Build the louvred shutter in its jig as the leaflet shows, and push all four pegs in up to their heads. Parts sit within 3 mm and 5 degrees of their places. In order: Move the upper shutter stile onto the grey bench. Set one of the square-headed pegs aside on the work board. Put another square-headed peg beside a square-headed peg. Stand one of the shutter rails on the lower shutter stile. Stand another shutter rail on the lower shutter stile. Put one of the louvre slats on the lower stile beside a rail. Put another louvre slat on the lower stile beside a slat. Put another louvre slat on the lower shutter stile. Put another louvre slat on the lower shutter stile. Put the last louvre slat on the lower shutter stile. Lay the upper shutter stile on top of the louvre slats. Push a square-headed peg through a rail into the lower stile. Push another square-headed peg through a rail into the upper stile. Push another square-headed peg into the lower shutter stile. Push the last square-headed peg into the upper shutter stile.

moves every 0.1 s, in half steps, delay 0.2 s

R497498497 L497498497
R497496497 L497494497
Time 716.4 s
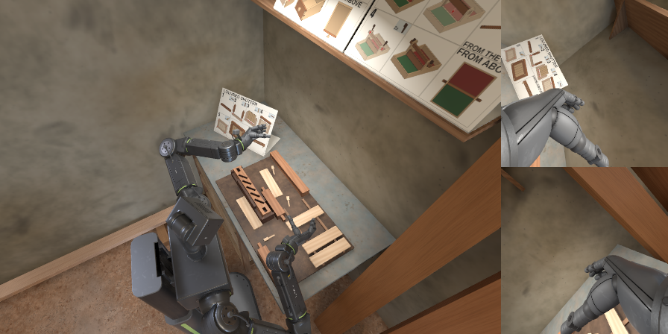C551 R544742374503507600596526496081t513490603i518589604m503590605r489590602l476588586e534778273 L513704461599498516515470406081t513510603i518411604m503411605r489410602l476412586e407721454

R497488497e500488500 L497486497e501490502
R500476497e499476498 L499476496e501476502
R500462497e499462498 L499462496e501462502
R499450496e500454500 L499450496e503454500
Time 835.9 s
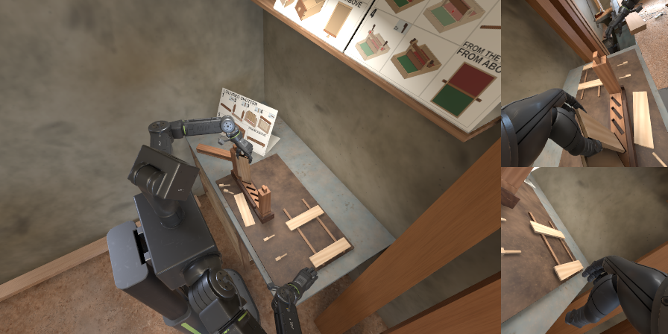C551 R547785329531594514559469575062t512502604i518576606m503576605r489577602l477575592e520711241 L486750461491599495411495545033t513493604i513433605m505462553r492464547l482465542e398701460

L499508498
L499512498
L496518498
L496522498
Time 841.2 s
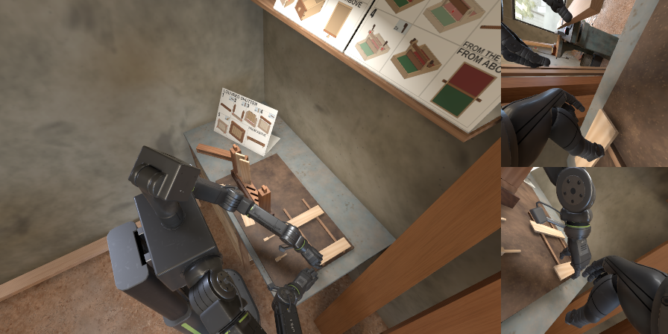C551 R547785329531594514559469575062t512502604i518576606m503576605r489577602l477575592e520711241 L563803356546585526452500588042t513498604i513424605m505463562r492466556l482467550e472744402

hold
hold
L497500502
hold
L498502504
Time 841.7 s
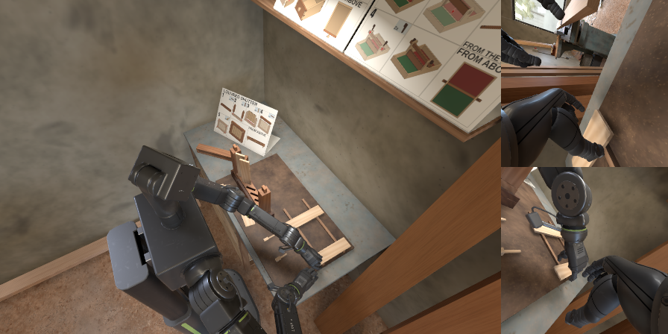C551 R547785329531594514559469575062t512502604i518576606m503576605r489577602l477575592e520711241 L563805356547585526452500588042t513498604i513424605m505463562r492466556l482467550e472743402

hold
hold
hold
L498510501500502500500e509492499
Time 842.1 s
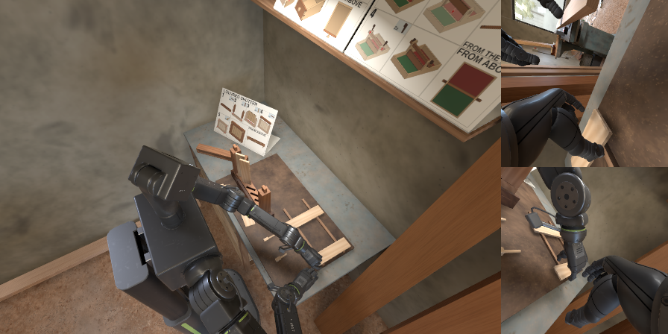C551 R547785329531594514559469575062t512502604i518576606m503576605r489577602l477575592e520711241 L563805356547585526452500588042t513498604i513424605m505463562r492466556l482467550e472743402

L498524501e516488495
L498530501e517486493
L497526502e513490490
L497514502
L497506502
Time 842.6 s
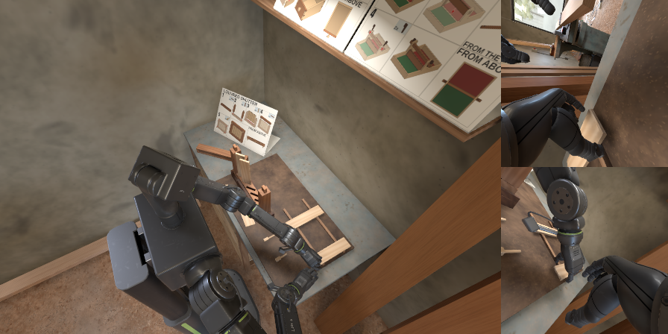C551 R547785329531594514559469575062t512502604i518576606m503576605r489577602l477575592e520711241 L563809356547585526453500588042t513498604i513424605m505463562r492466556l482467550e474742401

hold
hold
hold
hold
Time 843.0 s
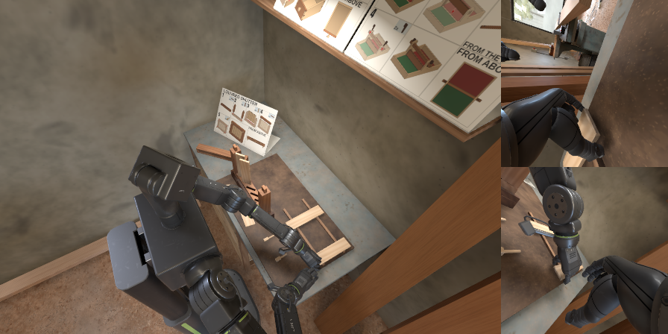C551 R547785329531594514559469575062t512502604i518576606m503576605r489577602l477575592e520711241 L563811356547585525453500588042t513498604i513424605m505463562r492466556l482467550e475741400

hold
L497496499
hold
hold
L497498499
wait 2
Lt500497500i500503500
Lt500495500i500505500
hold
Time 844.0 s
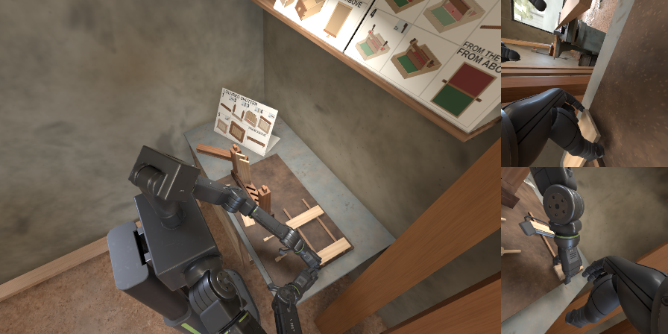C551 R547785329531594514559469575062t512502604i518576606m503576605r489577602l477575592e520711241 L563811356547585525453500588042t513498604i513424605m505463562r492466556l482467550e475741400

Lt500496500i500505500
Lt500496500i500505500
Li500505500
Lt500499500i500502500
Lt500495500i500506500m500500499r500500499l500500499
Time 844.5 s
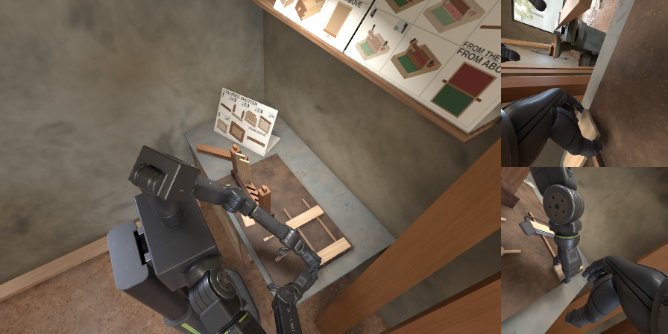C551 R547785329531594514559469575062t512502604i518576606m503576605r489577602l477575592e520711241 L563811356547585525453500588033t513493604i513431605m505463562r492466556l482467550e475741400

Lt500490499i501510499m500500497r500500497l500500498
Lt500488499i501512499l501500498
Lt500486499i501513498m500500497l501500498
Lt501486499m500500497r500500498l501499498
Lr500500498
Lm500500497r500500498l500500498
hold
Lm500500498r500500498l500500498
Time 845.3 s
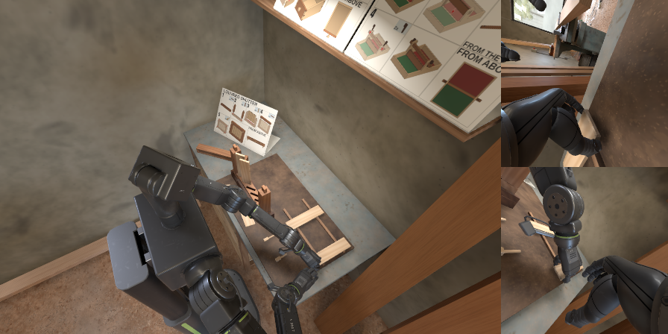C551 R547785329531594514559469575062t512502604i518576606m503576605r489577602l477575592e520711241 L563811356547585525453500588032t513492604i513432605m505463556r492466551l483466546e475741400

Lm500500498r500500498
hold
L498494501m500499498r499499498l500499499
L498478501
L499458503e508484530
L503438505e512476540
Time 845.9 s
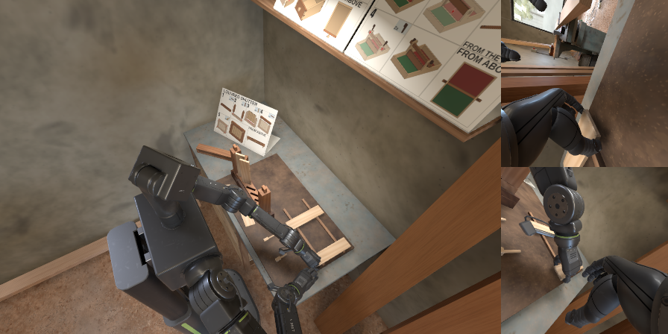C551 R547785329531594514559469575062t512502604i518576606m503576605r489577602l477575592e520711241 L563810356547585525453500588032t513492604i513432605m505462553r492465548l482466544e475741400

L507424508
L517408513
L528398516
L542392524499500498500
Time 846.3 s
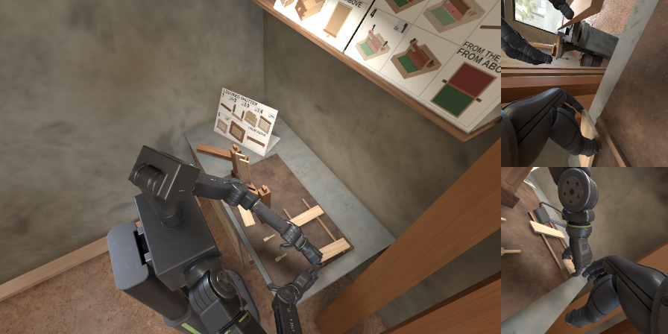C551 R547785329531594514559469575062t512502604i518576606m503576605r489577602l477575592e520711241 L565799357547585525453500588032t513492604i513432605m505462552r491465548l482465544e476738406

L553392532
L567398540
L575404544
L575404544e552414493
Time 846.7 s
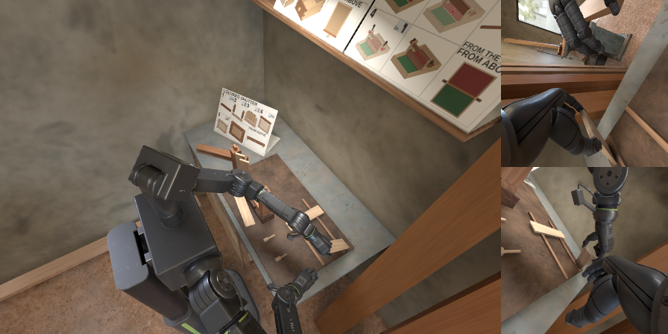C551 R547785329531594514559469575062t512502604i518576606m503576605r489577602l477575592e520711241 L573781361547584525453500588032t513491604i513433605m505462552r491465548l482465544e481730412

L566400542e542420492
L541396550501496497500
L506402559500494500500
L463422572498488501500
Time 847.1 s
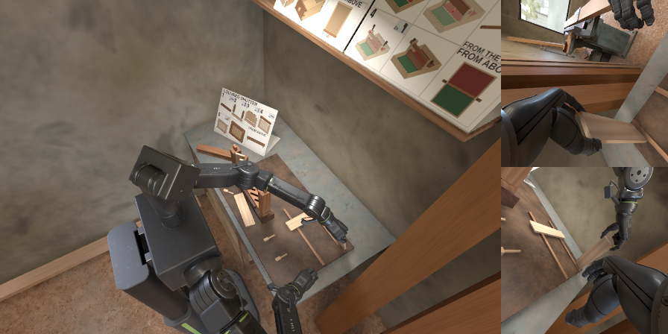C551 R547785329531594514559469575062t512502604i518576606m503576605r489577602l477575592e520711241 L587763369547584525453500588031t513491605i512433605m505462552r491465548l482465544e490716412

L432446581497486502500t499488499r500499499l500499499
L410466585495482503500
L401476584496482505500
L398482583496482505500
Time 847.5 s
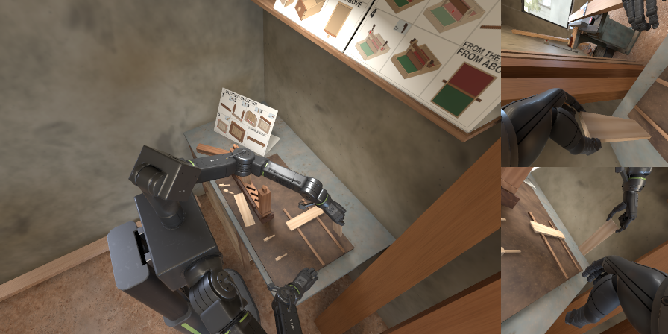C551 R547785329531594514559469575062t512502604i518576606m503576605r489577602l477575592e520711241 L581750382545585527446501584030t513490605i513433605m505462552r491465547l482465543e486710424

L398482583496482505500
L398482583496482505500
L398482583497482506500
L399482585497482506500e407480566
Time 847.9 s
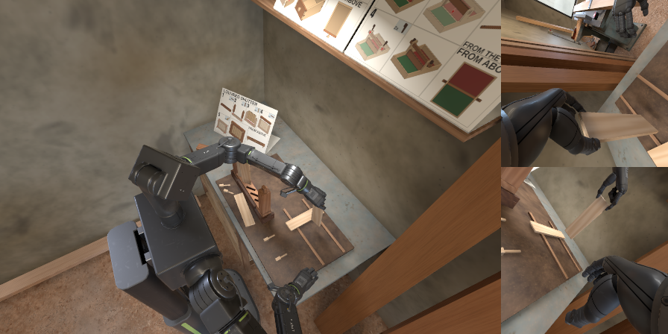C551 R547785329531594514559469575062t512502604i518576606m503576605r489577602l477575592e520711241 L563747397540587530437502578029t512489605i513434605m505462552r491464547l482464543e472711442

L399482585496482505500
L398484583494482506500
L396488579494482506500
L392492577497482506500
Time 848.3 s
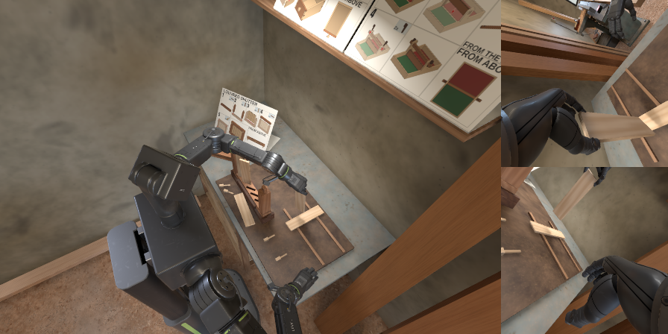C551 R547785329531594514559469575062t512502604i518576606m503576605r489577602l477575592e520711241 L545743412535588532429502570029t512489605i513434605m505462552r491464547l482464543e455708455

L391496575497482506500t502489499
L389500572496482505500
L388504570494482506500
L389506567496482505500
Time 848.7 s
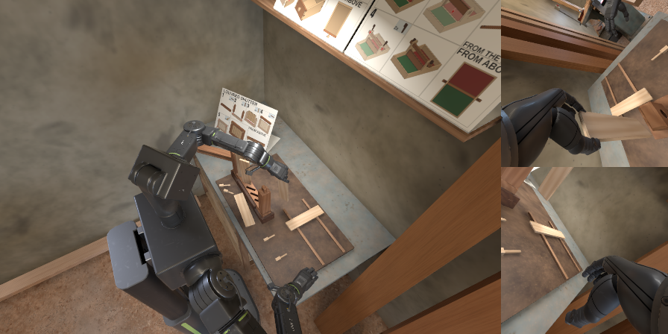C551 R547785329531594514559469575062t512502604i518576606m503576605r489577602l477575592e520711241 L527742426529590533422502562029t513490605i513434605m505462552r491464547l482464543e434704462

L391506563497482506500
L400506558497484506500
L410506552496486505500
L424504544498488504500
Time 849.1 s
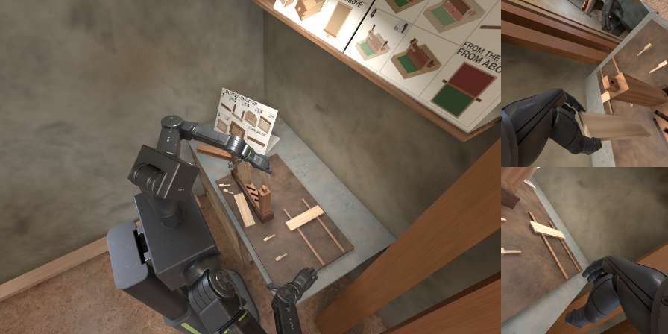C551 R547785329531594514559469575062t512502604i518576606m503576605r489577602l477575592e520711241 L507742439523591534415501553030t513490605i513434605m505462552r491464547l482464543e412697464

L436504537498490504500
L449502528498492504500
L463502519499494503500
L478500510
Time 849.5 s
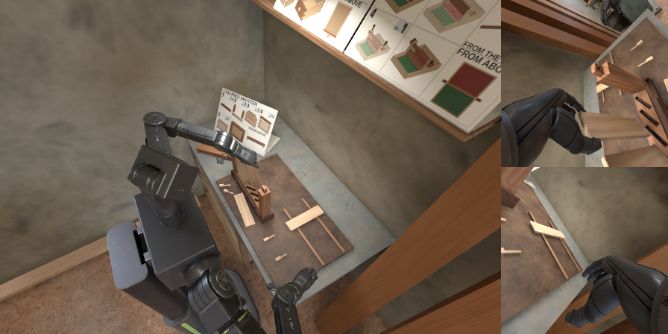C551 R547785329531594514559469575062t512502604i518576606m503576605r489577602l477575592e520711241 L494743447519592533412501547030t513490605i513434605m505462552r491464547l482464543e396689460

L489500504500498500500t499488499
hold
hold
hold
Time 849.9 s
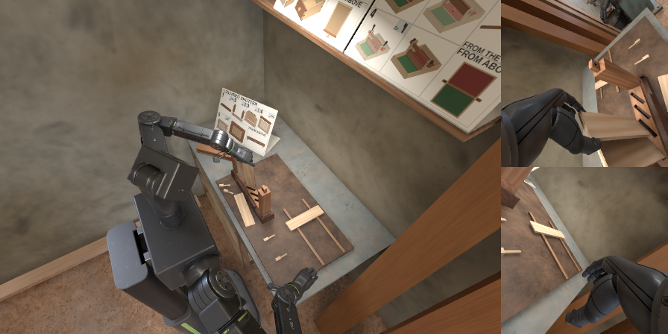C551 R547785329531594514559469575062t512502604i518576606m503576605r489577602l477575592e520711241 L490744449517593533411500545030t513490605i513434605m505462552r491464547l482464543e392686459

hold
hold
L501498497
hold
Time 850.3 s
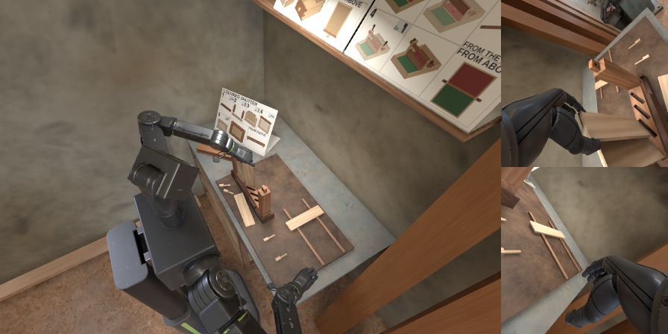C551 R547785329531594514559469575062t512502604i518576606m503576605r489577602l477575592e520711241 L490744449517593533411500545030t512490605i513434605m505462552r491464547l482464543e391686459

hold
hold
L498506501497500502500
L499512503496500505500
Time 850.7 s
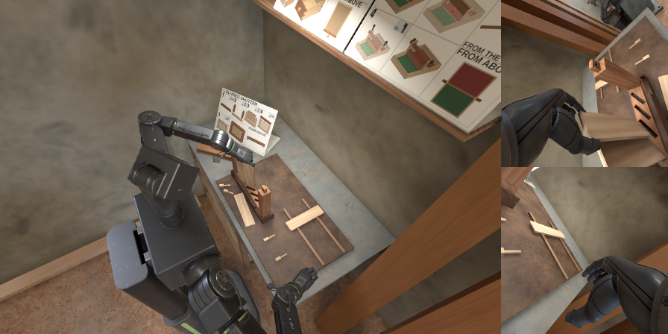C551 R547785329531594514559469575062t512502604i518576606m503576605r489577602l477575592e520711241 L491744449517593533411500545030t512490605i513434605m505462552r491464547l482464543e392686459

L499516505494500506500
L499514505494498506500
L499510503
hold
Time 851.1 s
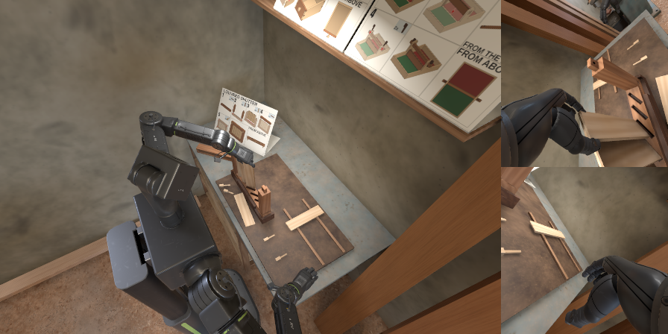C551 R547785329531594514559469575062t512502604i518576606m503576605r489577602l477575592e520711241 L491746450515594531411499545030t512490605i513434605m505462552r491464547l482464543e393687459

Lt501488498i501511499
hold
hold
hold
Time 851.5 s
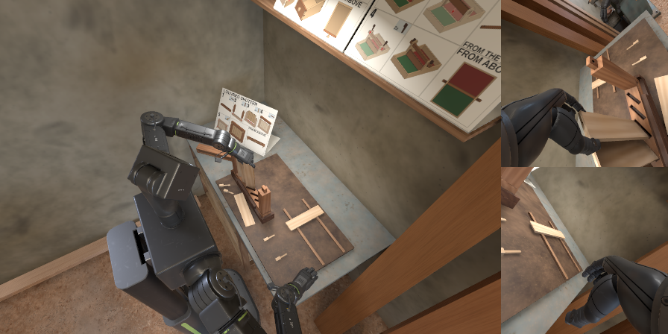C551 R547785329531594514559469575062t512502604i518576606m503576605r489577602l477575592e520711241 L491747450513595529410499544030t512490604i513433605m505462552r491464547l482464543e393688459

L497500499497502499500
L498500501
L498502501497500499500
L497504499
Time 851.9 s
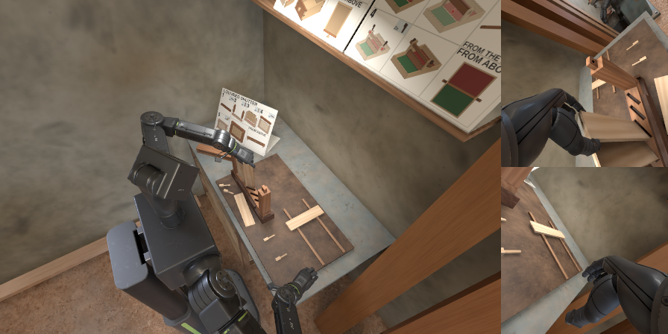C551 R547785329531594514559469575062t512502604i518576606m503576605r489577602l477575592e520711241 L491747450514595529411499545031t512490604i513433605m505462552r491464547l482464543e393688459

L499506498
L499508498
L499512498
L496518498
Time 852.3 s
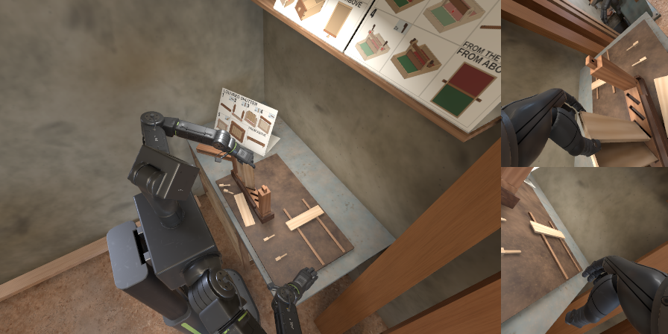C551 R547785329531594514559469575062t512502604i518576606m503576605r489577602l477575592e520711241 L491748450514595528411500545032t512491604i513432605m505462552r491464547l482464543e393688459

L496522498
L497522499
L497516499
hold
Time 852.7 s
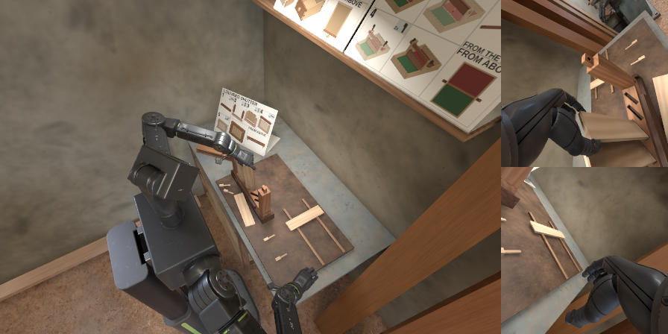C551 R547785329531594514559469575062t512502604i518576606m503576605r489577602l477575592e520711241 L491752450514595528411500545032t513491604i512432605m505462552r491464547l482464543e394689460

hold
L499498498
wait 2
Lt501493500i501507500
Lt500499500i500501500
Lt500501500i500499500
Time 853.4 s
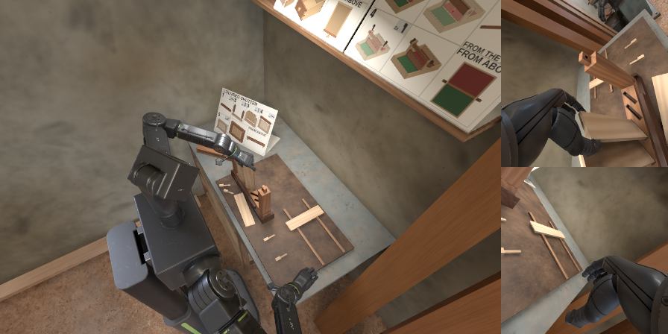C551 R547785329531594514559469575062t512502604i518576606m503576605r489577602l477575592e520711241 L491753450514595528411500545034t513492604i512431605m505462552r491464547l482464543e394689460

Lt500501500i500498500
Lt500502500i500498500
Lt500503500i500498500
Lt500506500i500494500m500501504r500500502l500501503
Lt500504500m500502506r500501503l500501502
Lm500502506r500502506l501502504
Lm500500505l500501502
L498486497m500500504r500500503l501502503
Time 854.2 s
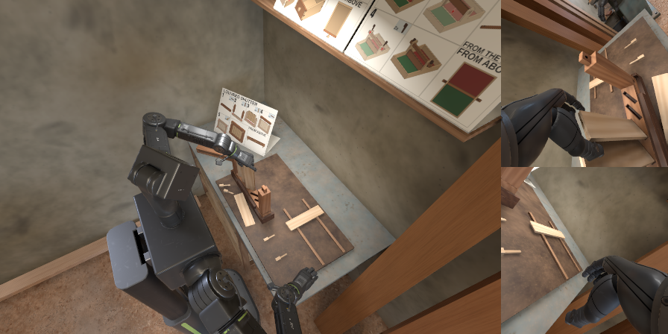C551 R547785329531594514559469575062t512502604i518576606m503576605r489577602l477575592e520711241 L491753450514595528411500545042t513498604i512424606m505464557r491465549l482466545e395689460

L498462497r500500502l501501502
L494462485496492500500r500500502l501501502
L487492466491482501500
L483536447488472500500r500500501l500500501
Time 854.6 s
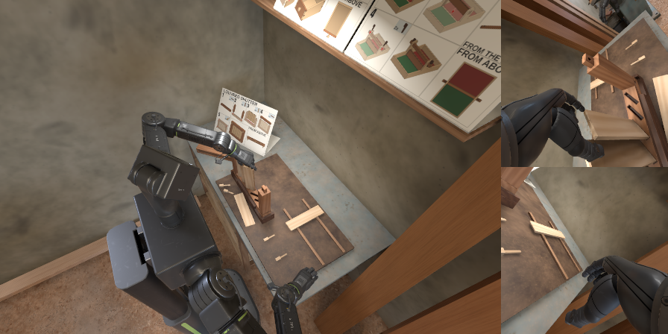C551 R547785329531594514559469575062t512502604i518576606m503576605r489577602l477575592e520711241 L491750450514595528410500544042t513498604i512423605m505464562r492466554l482468548e394689460

L479568436487466501500
L479586431485462502500
L478592430484462500500l500499501
L480592430486462499500
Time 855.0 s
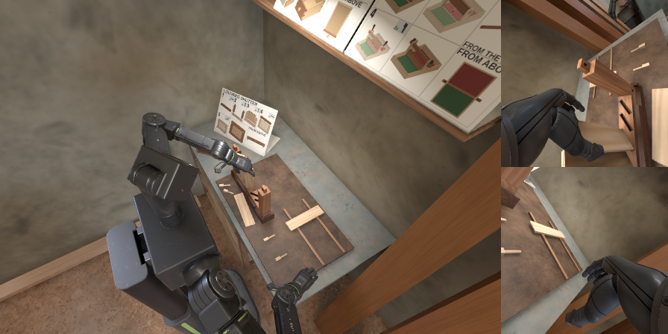C551 R547785329531594514559469575062t512502604i518576606m503576605r489577602l477575592e520711241 L488757441508597523404502528042t513498604i512423605m505464562r492466555l482468549e394690460

L483592431486462499500
L489592430486462499500e546578499
L497592428484462500500e553588492
L509592428486462499500e557598483
